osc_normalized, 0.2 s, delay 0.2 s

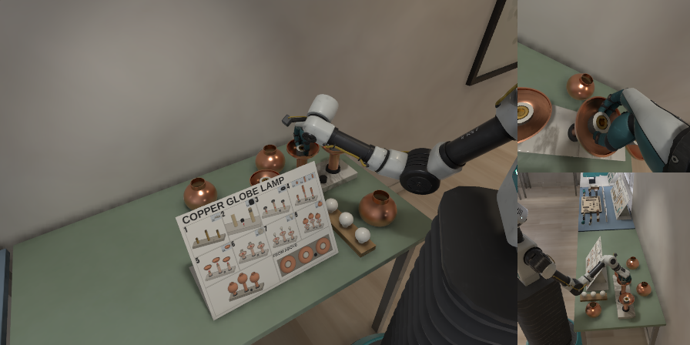R 527 -400 193, 0 1 -100, 57 -82 -1, 35, tips 14 21 124, 24 71 125, 5 70 126, -10 41 58, -22 41 53. Base. Camera 314 513 857, 30 -71 -64, -94 -35 -5

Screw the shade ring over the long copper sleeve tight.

[0.002, -0.005, -0.001, -0.003, -0.009, -0.355, 0.59, 0.017, 0.001, 0.002, 0.000, 0.000, 0.000, 0.000, 0.000, 0.000, -0.006, 0.005, -0.003, 0.000, 0.000, 0.000, 0.000, 0.000, 0.000]
